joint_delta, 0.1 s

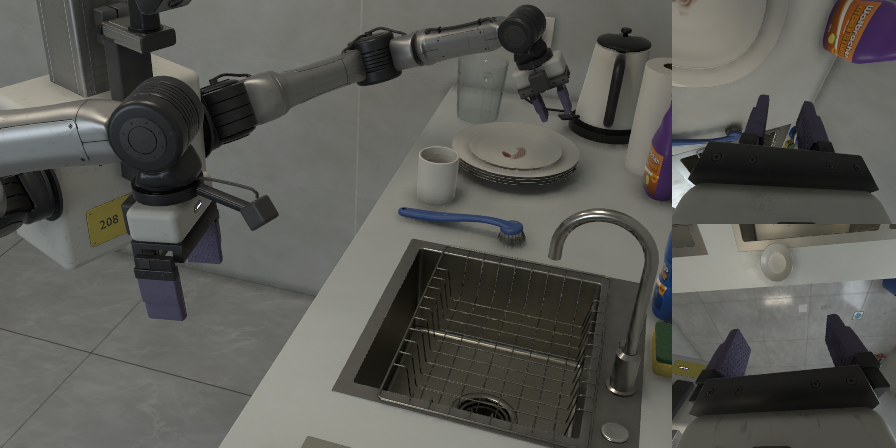R joints 134 34 -116 74 -57 97 4, 571 -260 1124, 8 4 -100, 50 -87 1, 94. L joints 118 87 -96 79 79 -84 107, 461 717 982, 43 22 -88, 78 39 48, 36. Torso joints 299. Base. Camera 1159 -672 1616, -58 63 -52, 73 68 1

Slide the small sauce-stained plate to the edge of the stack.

L478512506439493551455495 B500500500
